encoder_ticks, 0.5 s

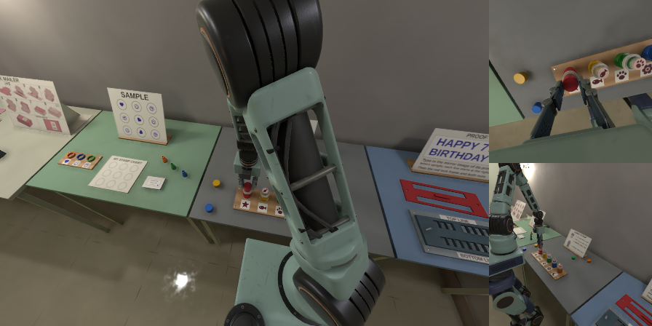R joints -53 34 -23 127 32 24 4, 346 205 113, 0 0 -100, 0 -100 0, 34. Torso joints 406. Base. Camera -9 149 772, 57 11 -81, 19 -98 0
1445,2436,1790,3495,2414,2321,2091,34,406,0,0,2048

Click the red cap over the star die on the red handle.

1483,2481,1833,3483,2442,2283,2064,1,405,0,0,2048
